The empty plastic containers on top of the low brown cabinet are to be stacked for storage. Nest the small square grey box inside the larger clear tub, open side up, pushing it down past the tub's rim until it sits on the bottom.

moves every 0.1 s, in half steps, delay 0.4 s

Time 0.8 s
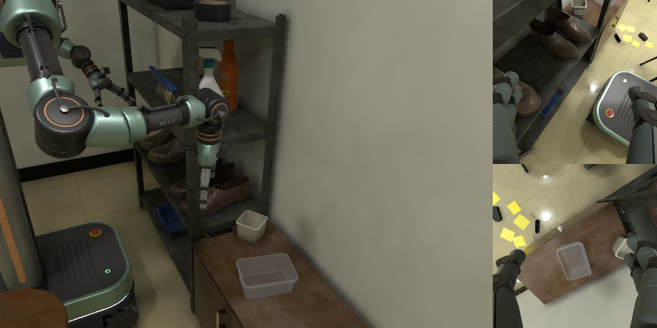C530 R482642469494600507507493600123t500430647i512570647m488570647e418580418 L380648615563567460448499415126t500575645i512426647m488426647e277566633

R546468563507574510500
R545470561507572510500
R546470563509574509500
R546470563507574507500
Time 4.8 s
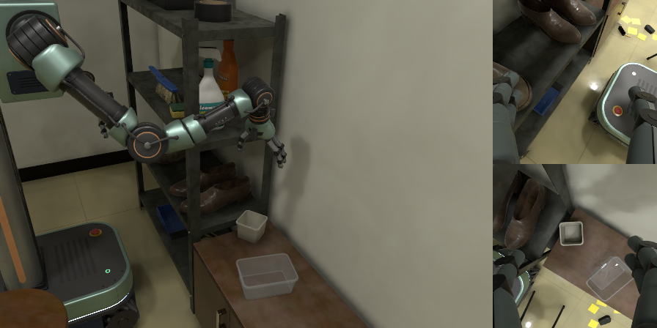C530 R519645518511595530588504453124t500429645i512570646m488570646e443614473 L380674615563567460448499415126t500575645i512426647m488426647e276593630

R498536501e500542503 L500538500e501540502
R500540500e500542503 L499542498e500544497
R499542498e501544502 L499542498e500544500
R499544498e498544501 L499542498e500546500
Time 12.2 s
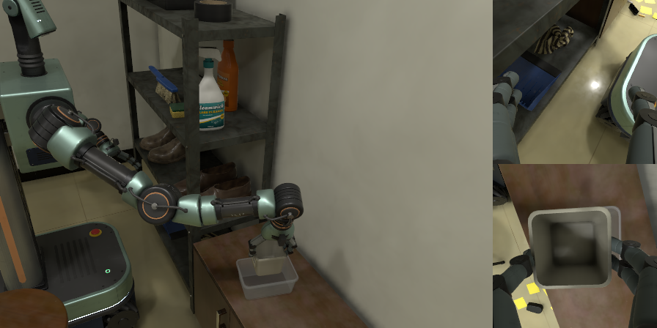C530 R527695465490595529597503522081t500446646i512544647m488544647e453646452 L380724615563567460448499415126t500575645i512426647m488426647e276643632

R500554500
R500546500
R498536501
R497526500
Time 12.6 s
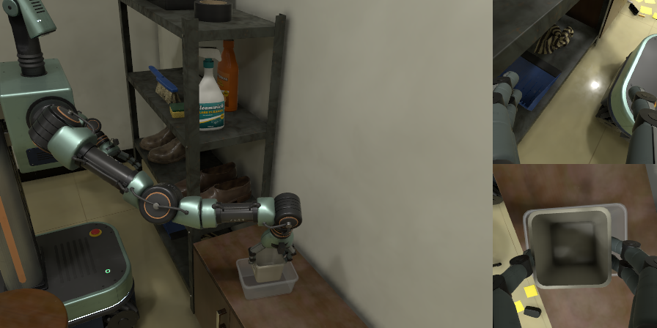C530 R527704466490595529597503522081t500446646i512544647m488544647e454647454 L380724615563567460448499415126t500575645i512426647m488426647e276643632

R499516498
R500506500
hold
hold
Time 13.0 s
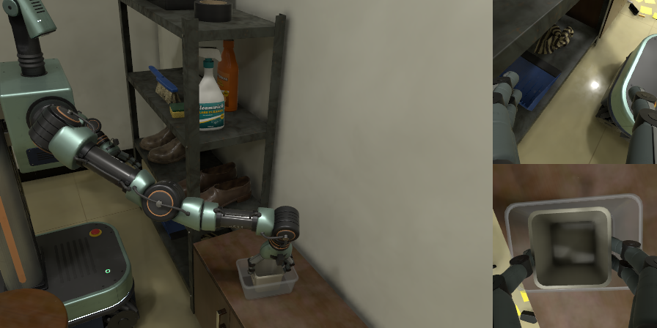C530 R527713466490595529597503522081t500446646i512544647m488544647e455647457 L380724615563567460448499415126t500575645i512426647m488426647e276643632

Rt500509501i500492500m500493500
R499498498t500503500i500497500m500498500
Rt500499500i500501500m500501500
Rt500498500i500502500m500502500
R498496501t500497500i500503500m500503500
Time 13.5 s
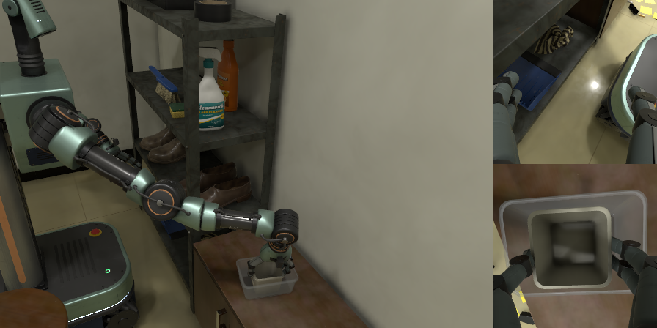C530 R527715466490595529597503522081t500446646i512544647m488544647e455647457 L380724615563567460448499415126t500575645i512426647m488426647e276643632

R497492500t500496500i500504500m500504500
R497482500t500494500i500510500m500510500
R498468497t500498500
R495444494t500502500m500507500
R488424487
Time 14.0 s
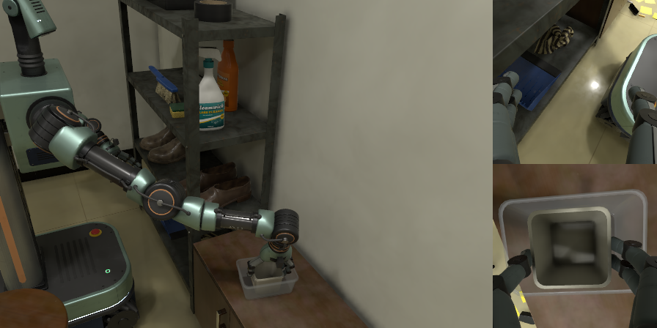C530 R527715466490595529597503522086t500443645i512546647m488546647e455646458 L380724615563567460448499415126t500575645i512426647m488426647e276643632

R481410477
R475406469
R470412462
R467426462
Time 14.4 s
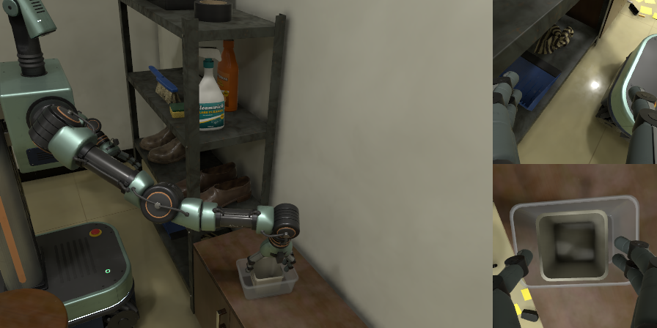C530 R527708466490595529597503522098t500440646i512555647m488555647e453648455 L380724615563567460448499415126t500575645i512426647m488426647e276643632

R472442468
R480460475
R491478487
hold
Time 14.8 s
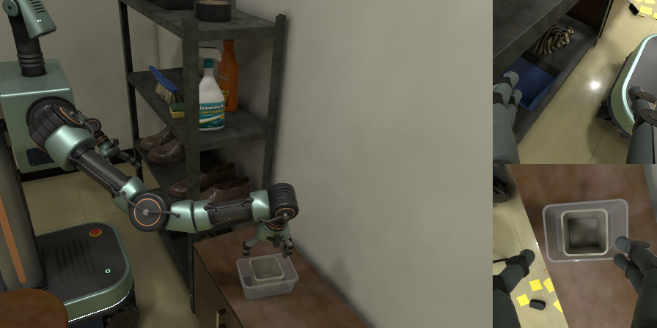C530 R522690460491595529597503522097t500442645i512556647m488556647e449647444 L380724615563567460448499415126t500575645i512426647m488426647e276643632

hold
R497498500
R497498500
hold
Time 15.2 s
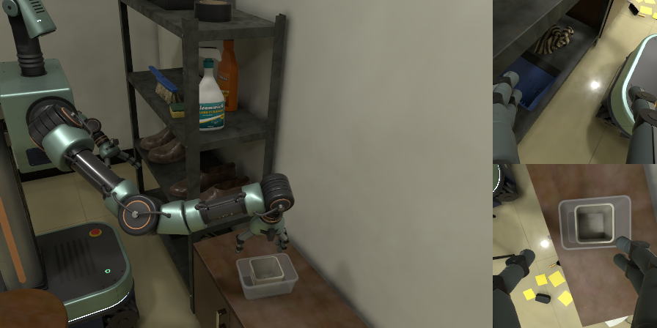C530 R518681455490595529597503522097t500442645i512556647m488556647e447644436 L380724615563567460448499415126t500575645i512426647m488426647e276643632

hold
hold
hold
hold
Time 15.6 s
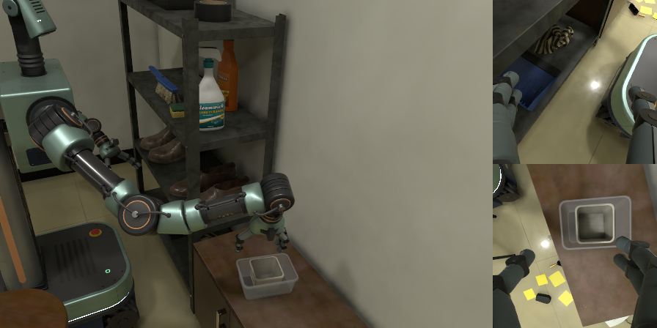C530 R518681455490595529597503522097t500442645i512556647m488556647e447644436 L380724615563567460448499415126t500575645i512426647m488426647e276643632

hold
hold
hold
hold
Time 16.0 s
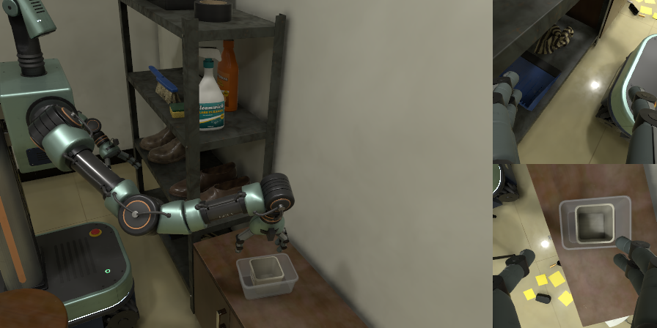C530 R518681455490595529597503522097t500442645i512556647m488556647e447644436 L380724615563567460448499415126t500575645i512426647m488426647e276643632

hold
hold
hold
hold
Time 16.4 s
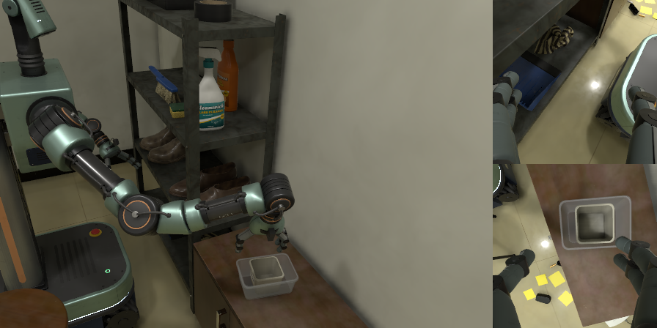C530 R518681455490595529597503522097t500442645i512556647m488556647e447644436 L380724615563567460448499415126t500575645i512426647m488426647e276643632

done
